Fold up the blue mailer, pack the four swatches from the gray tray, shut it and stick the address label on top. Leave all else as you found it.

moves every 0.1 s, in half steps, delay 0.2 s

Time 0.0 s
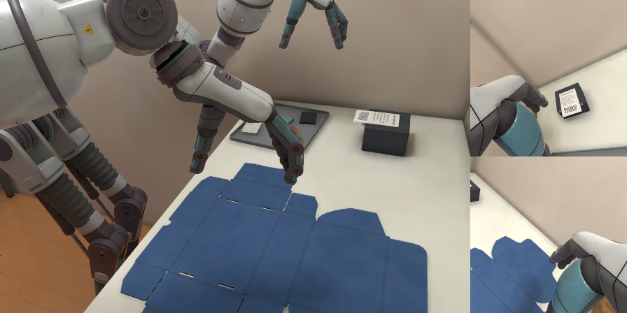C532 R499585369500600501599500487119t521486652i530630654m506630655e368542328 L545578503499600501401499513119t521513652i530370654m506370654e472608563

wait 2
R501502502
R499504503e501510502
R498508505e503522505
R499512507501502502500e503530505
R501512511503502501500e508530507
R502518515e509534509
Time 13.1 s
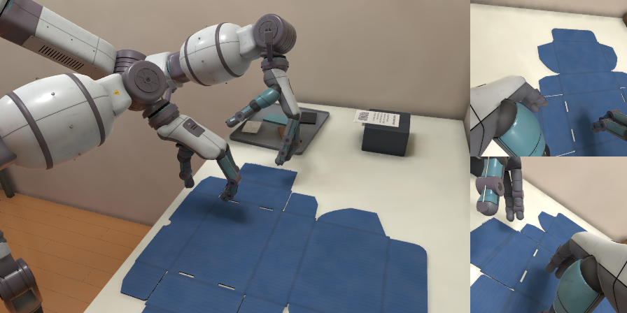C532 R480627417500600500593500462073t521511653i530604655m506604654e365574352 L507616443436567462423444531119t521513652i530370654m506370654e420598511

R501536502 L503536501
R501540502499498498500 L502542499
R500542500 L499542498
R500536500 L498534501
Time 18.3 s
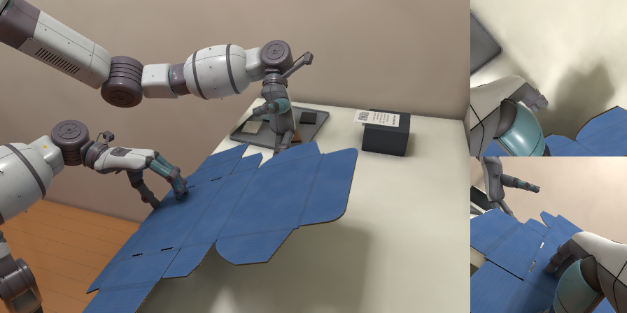C532 R453641427552583480578444471073t522511653i530605655m506605655e328616357 L514617445458503409472404510119t521514652i530370654m505369654e416602510

hold
hold
hold
hold
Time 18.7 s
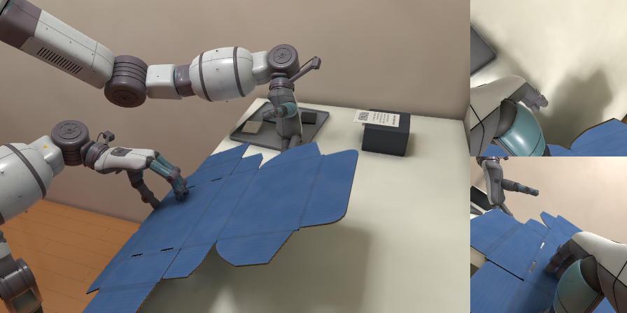C532 R453641427552583480578444471073t521511653i530605655m505605654e328616357 L518619444460502408474404510119t521514652i530370654m505369654e418601508

L503504501
Rm501501501 L503504501
hold
L502502499
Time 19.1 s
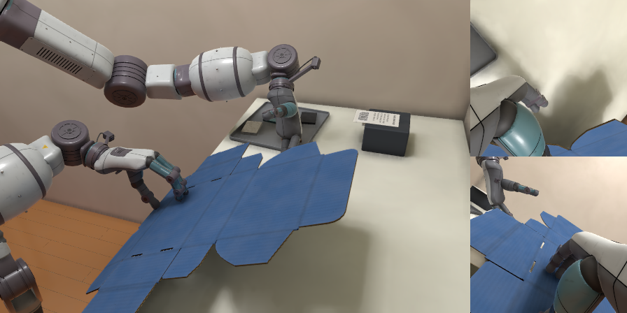C532 R453641427552583480578444471073t521511653i530605655m505604654e328616357 L518619444460502408474404509119t521514652i530370654m505369654e418601508

hold
Rm500501500
L499502489
L492502473
L483502452
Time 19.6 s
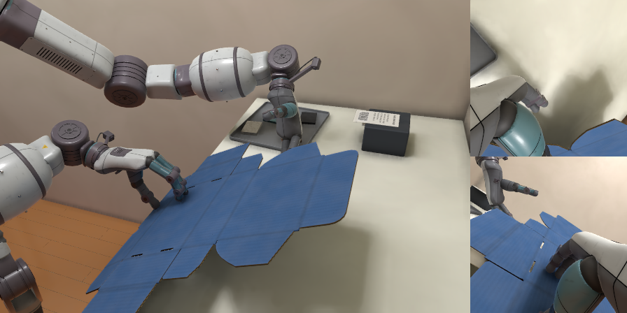C532 R453641427552583480578444471073t521511653i530605655m506605655e328616357 L518619444460502408474404509119t521514652i530370654m505369654e418601508

L477500433
L474500423498498501500
L472500420
L475502429
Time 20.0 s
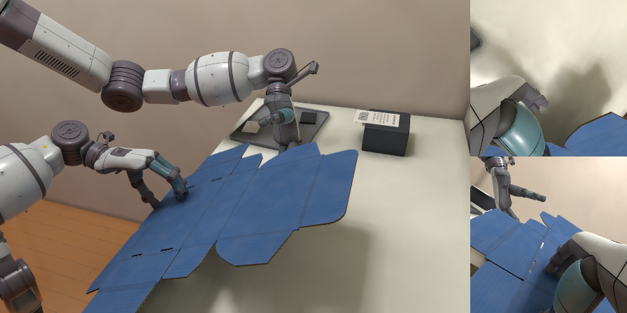C532 R453641427552583480578444471073t521511653i530605655m506605655e328616357 L515619434460502408474404509119t521514652i530370654m505369654e416605505

L481500444
R504506495502500504500 L489500463
R505506497503500510500e494506510 L496502484
R509506495506500519500m500501500 L501502497
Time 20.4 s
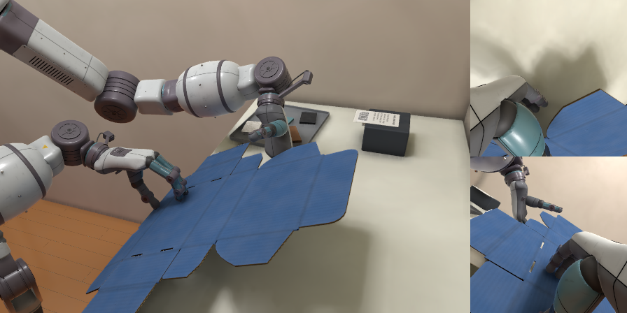C532 R453641427552583480578444471073t521511653i530605655m506605655e328616357 L509619419461502408474404509119t521514652i530370654m505369654e413610500

R509506495510498526500 L501502502
R511506494512498530500t500500501 L501500502
R511508494510500531500
R511508494510500531500e532480505 L500500500
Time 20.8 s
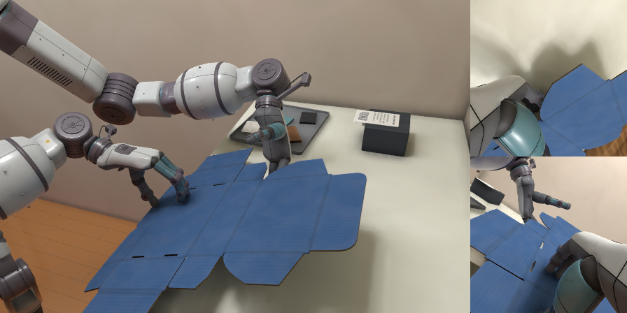C532 R454641427542590485584456469073t521511653i530605655m506605654e329616359 L508619417461501408474404510119t521514652i530370654m505369654e412610499

R511512494511500533500t500499500e543466490 L499500503
R511514494512500534500e550456484 L498498501
R511516494513500536500e552450483 L500498500
R510518492512500534500e545456486 Li500503501
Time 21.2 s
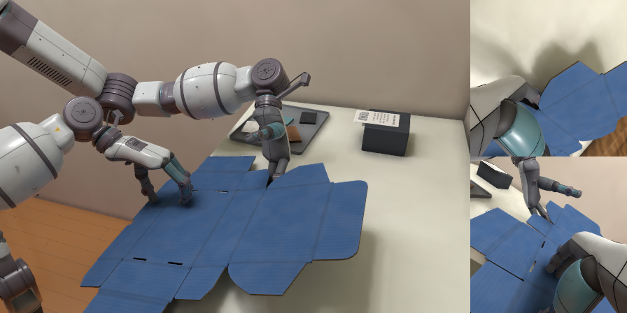C532 R455640427522597492591477466073t521512654i530605655m506605654e336611359 L508619418461501408474404510119t521514652i530369653m506369654e412611499

R508520493509498529500t501500499e535464492 L503498501
R504524495506498524500e523478496 Li501504501m501502500
R501524497504500516500m501501502e510490501 Li501503501
Ri501500501 Lm501504501
